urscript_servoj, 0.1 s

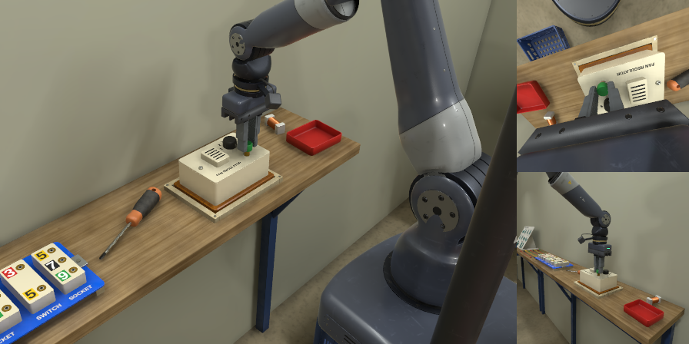R joints -4 36 89 1 55 -4, 511 32 105, 1 1 -100, -13 99 1, 20. Torso joints 524. Base. Camera -242 671 720, 61 -55 -57, -64 -76 4
servoj([-0.0654, 0.6231, 1.5456, 0.0107, 0.9642, -0.0712])
rq_move(208)
set_torso([0.524])
set_base([0.000, 0.000, 0.0000])

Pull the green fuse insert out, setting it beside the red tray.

servoj([-0.0457, 0.5846, 1.5383, 0.0093, 1.0093, -0.0896])
rq_move(254)
